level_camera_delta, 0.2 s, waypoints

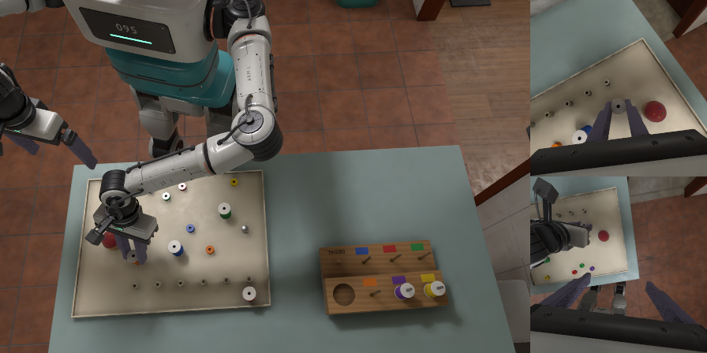R -443 787 378, 0 100 0, -97 0 25, 128. L -323 988 200, -11 94 -33, -95 0 31, 31. Base. Camera 1030, 0 92 38, 100 0 0

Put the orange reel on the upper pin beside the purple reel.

L502489500500500500495
